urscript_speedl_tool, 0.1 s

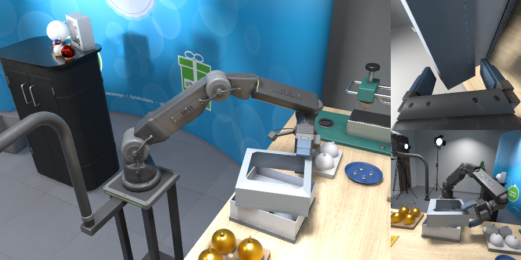R 281 672 921, -25 42 -87, 12 91 41, 94. Camera 790, -3 51 86, 100 6 0

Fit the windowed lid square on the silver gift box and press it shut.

speedl(in_tool([0.003, -0.002, 0.016, 0.00, 0.00, 0.00]), a=5)
rq_move(0)
